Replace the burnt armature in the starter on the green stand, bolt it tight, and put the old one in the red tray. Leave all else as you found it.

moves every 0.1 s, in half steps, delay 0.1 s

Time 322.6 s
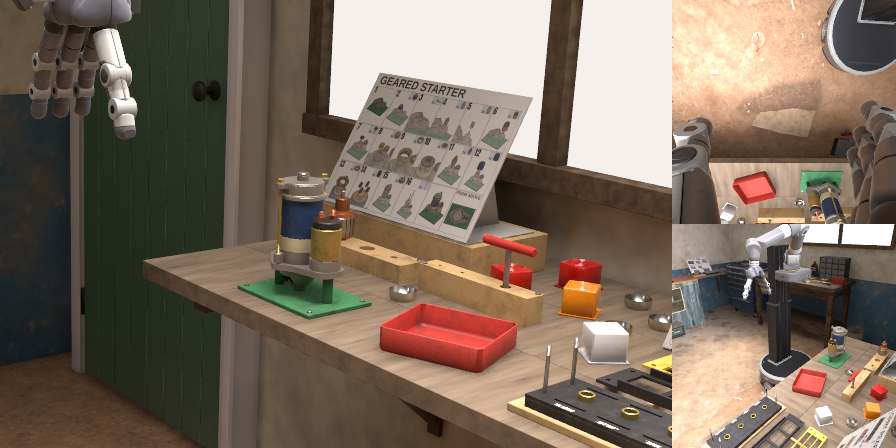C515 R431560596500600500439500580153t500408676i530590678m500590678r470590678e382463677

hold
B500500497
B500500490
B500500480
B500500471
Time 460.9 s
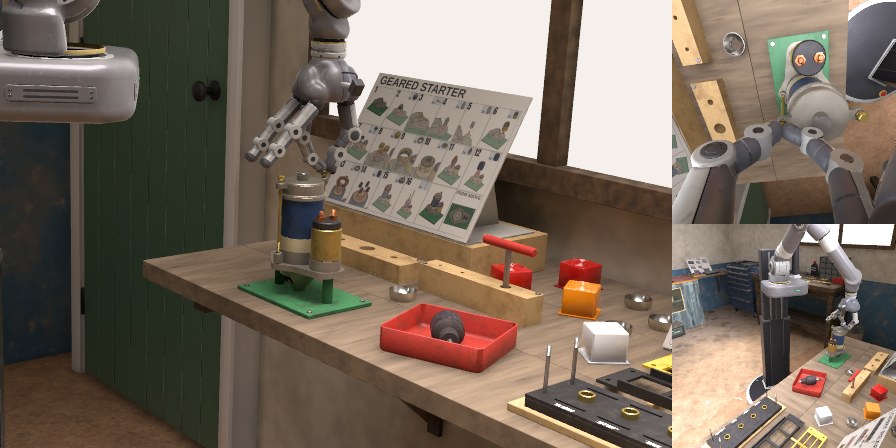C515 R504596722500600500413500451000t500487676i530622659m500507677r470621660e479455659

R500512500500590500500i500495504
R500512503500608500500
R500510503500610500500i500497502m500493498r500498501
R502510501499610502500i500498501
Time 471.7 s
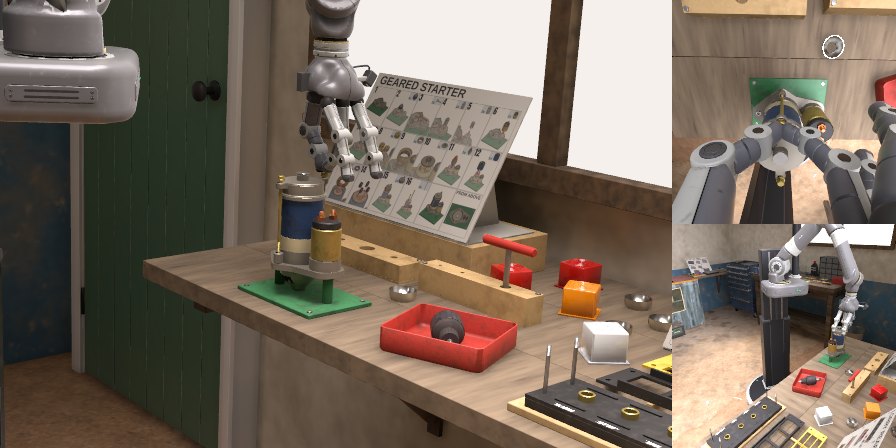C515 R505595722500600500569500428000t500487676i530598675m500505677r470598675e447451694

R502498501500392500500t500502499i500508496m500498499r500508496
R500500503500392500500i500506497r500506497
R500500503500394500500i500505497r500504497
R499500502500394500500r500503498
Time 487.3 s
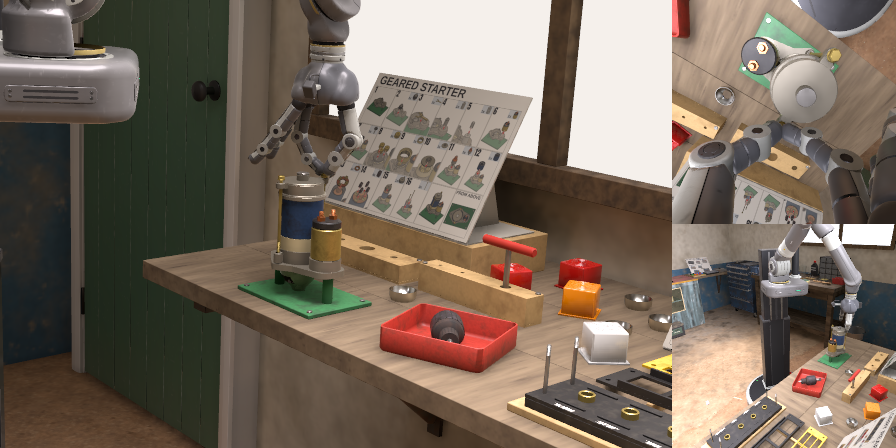C515 R504597723500600500410500544000t500487675i530614666m500506676r470613666e472452668

R503510503500612500500
R504510501500612500500
R506510499500610500500t500505499m500494499r500501500
R506510499500610500500
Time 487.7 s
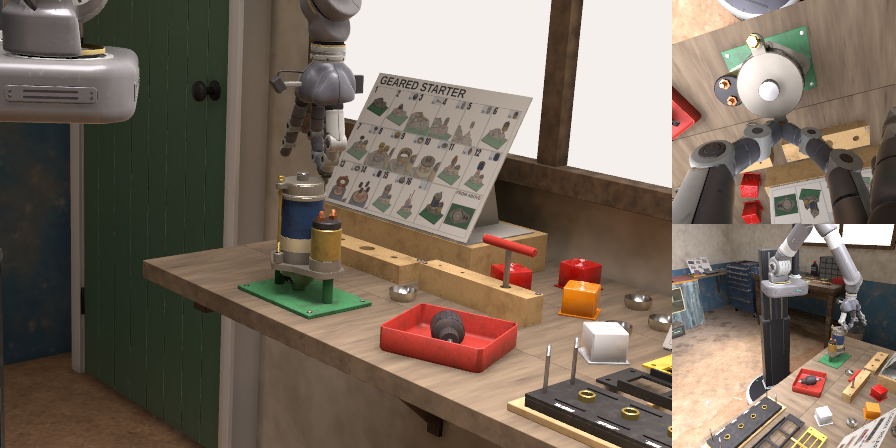C515 R504597723501600500483500599000t500487675i530614666m500506677r470613665e465450676

R506510499502612501500e474502538
R504510498502610501500
R505510497500610500500
R504510495500610500500
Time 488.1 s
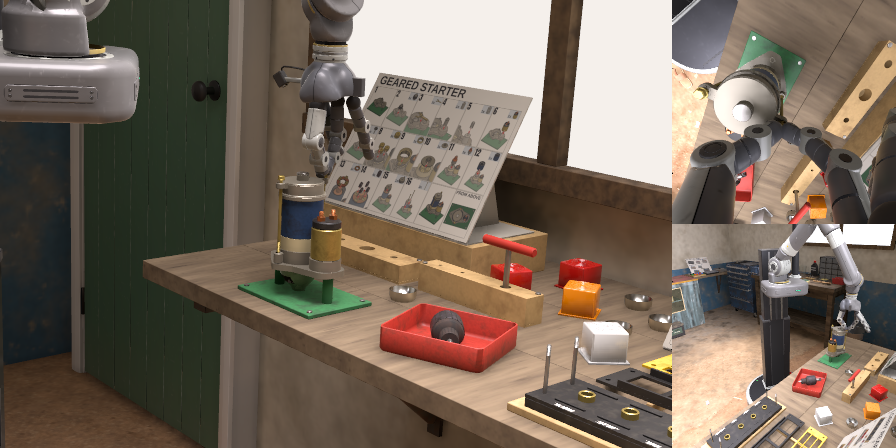C515 R505597723500600501553499585000t500487676i530614666m500506677r470615665e460450682

R504510495500612500500
R501510496500612500500
R501510496500610500500
R501510496500610500500
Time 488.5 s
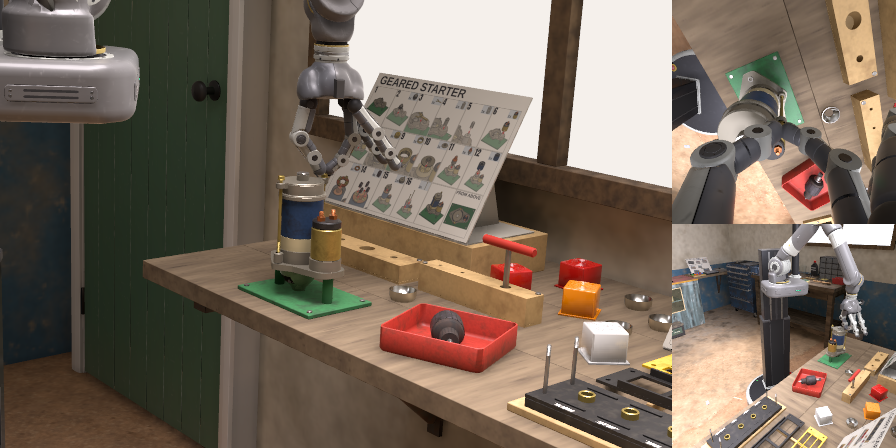C515 R505597723500600501600500506000t500487676i530614666m500506677r470614665e453450690

R499510494500610500500
R498510496500610500500
R498512496500612500500
R497512497499612502500
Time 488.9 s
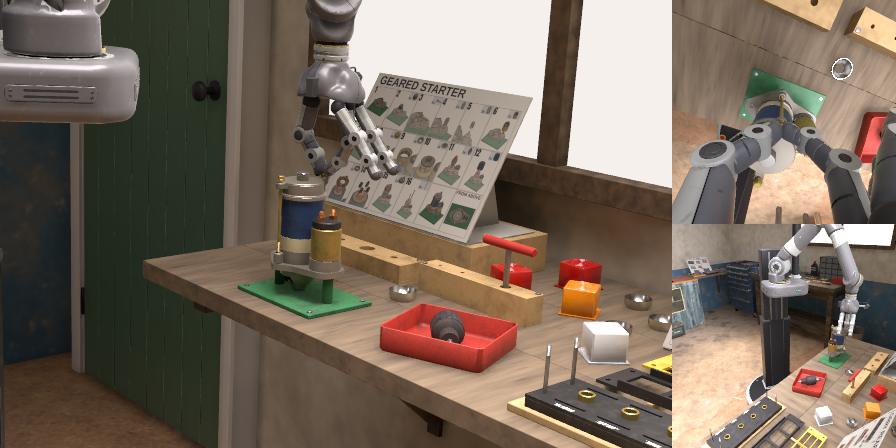C515 R505597722500600501579500438000t500487676i530614666m500506677r470614665e448452695

R497510497499610502500
R497512497500610500500
R496512499500610500500
R497510500500610500500
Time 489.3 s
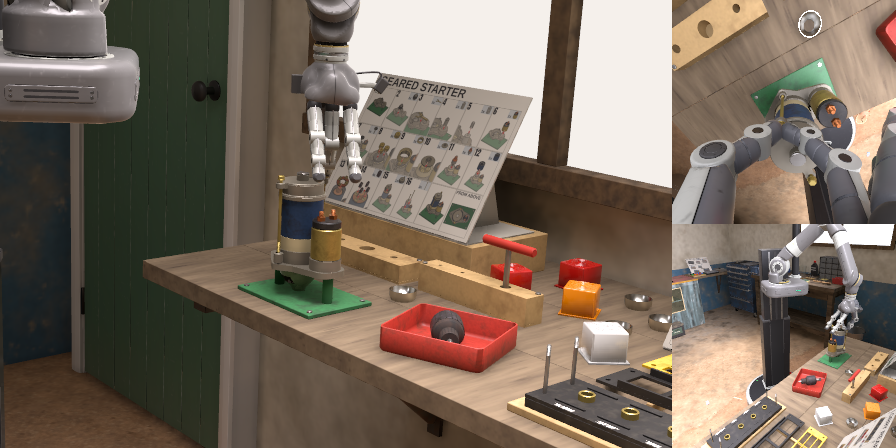C515 R505597721500600501496501400000t500487676i530614666m500505677r470614665e439456705

R499510502500604500500t500506497
R499510502497564500500
R499510502497522500500
R500510500500504500500
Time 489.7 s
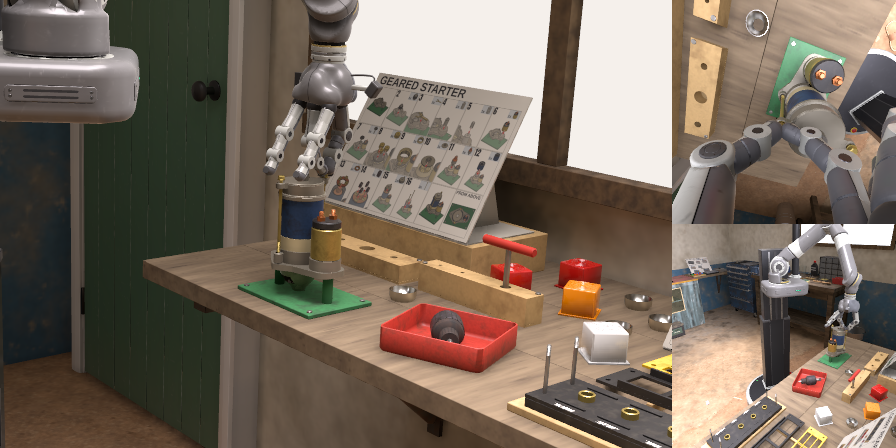C515 R504597722500600500441500419000t500487675i530614666m500506677r470614665e433460710

hold
R500510500500502500500
R500508500
R500500500
R500494500500494500500
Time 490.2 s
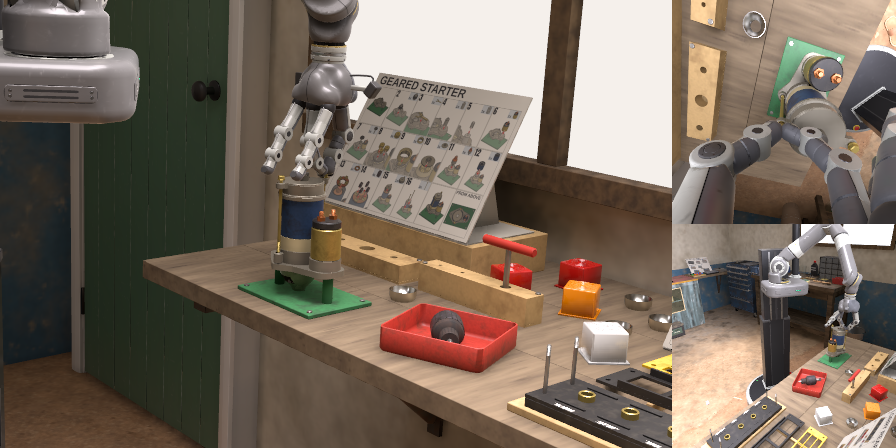C515 R504597722500600500441500419000t500487675i530614666m500506677r470614665e433460710

R502494501500454500500t500505498m500493497
R503496500500414500500
R504498498500396500500t500506498m500492496r500499501
R504498498500392500500t500507498i500504497m500491496r500498501
